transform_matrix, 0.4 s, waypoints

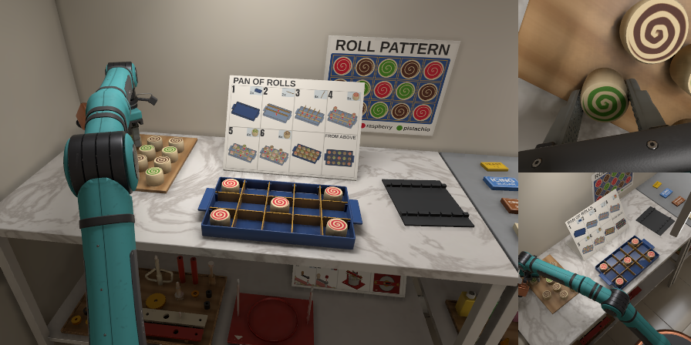R 941 283 39, 0 0 -100, -74 -67 0, 49. Base. Camera -149 -205 599, 85 4 -52, 6 -100 2
matrix: 0.673 -0.740 0.002 0.941 -0.740 -0.673 -0.004 0.283 0.004 0.001 -1.000 0.039; gripper: 0.049
base: 0.000 0.000 0.000

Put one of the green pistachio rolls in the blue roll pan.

matrix: 0.673 -0.740 0.000 0.941 -0.740 -0.673 -0.005 0.283 0.004 0.004 -1.000 0.048; gripper: 0.045
